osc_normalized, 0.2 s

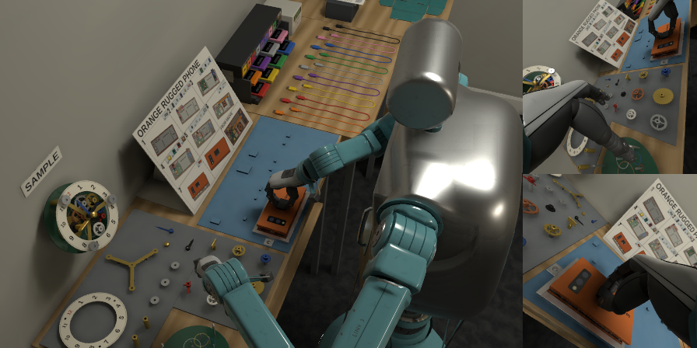R 392 -66 51, 2 0 -100, 100 -3 2, 19, tips 15 29 124, 21 63 125, 4 64 125. L 422 302 149, 0 0 -100, -77 64 0, 96, tips 15 12 123, 21 -106 124, 4 -106 125. Base. Camera 88 891 1253, 24 -64 -73, -94 -34 -1

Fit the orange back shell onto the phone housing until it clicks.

[0.000, 0.002, -0.041, 0.000, -0.001, 0.014, 0.90, 0.000, 0.000, 0.000, 0.000, 0.000, 0.000, 0.000, 0.000, 0.000, 0.000, 0.000, 0.000, 0.000, 0.000, 0.000, -1.00, 0.000, 0.000, 0.000, 0.000, 0.000, 0.000, 0.000, 0.000, 0.000, 0.000, 0.000, 0.000]
